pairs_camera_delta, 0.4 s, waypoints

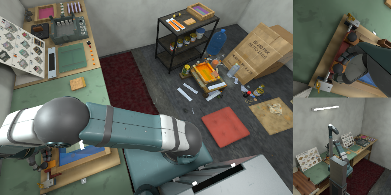R -473 303 625, 5 92 39, -6 -39 92, 40, tips 15 20 124, 24 74 125, 7 75 125. Base. Camera 766, 0 -50 -87

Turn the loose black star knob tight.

position x=+1 y=-5 z=-10 grip=-1 thumb thumb_x=+0 thumb_y=+0 thumb_z=+0 index index_x=+0 index_y=+0 index_z=+0 middle middle_x=+0 middle_y=+0 middle_z=+0
